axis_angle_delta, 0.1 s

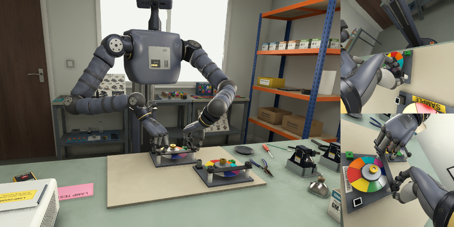R 404 -131 80, 0 0 -100, 85 53 0, 22, tips 13 28 124, 24 65 126, 7 65 125, -9 40 61, -21 39 55. L 438 21 80, 0 1 -100, 93 37 1, 21, tips 19 -28 125, 24 -64 125, 6 -66 125, -10 -40 61, -21 -40 55. Base. Camera 1148 -489 444, -85 47 -24, 47 88 3

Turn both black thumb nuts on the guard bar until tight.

right position: 0.0 0.0 0.0; rotation: 0.00 0.00 1.00 27.5; gripper: 2.6; thumb: 0.0 -0.3 0.0; index: 0.0 0.1 0.0; middle: 0.0 0.2 0.0; ring: 0.0 0.0 0.0; little: 0.0 0.0 0.0
left position: 0.0 0.0 0.0; rotation: 0.00 0.00 1.00 27.5; gripper: 2.5; thumb: -0.1 0.1 0.0; index: 0.0 -0.2 0.0; middle: 0.0 -0.2 0.0; ring: 0.0 0.0 0.0; little: 0.0 0.0 0.0
base: 0.0 0.0 0.0
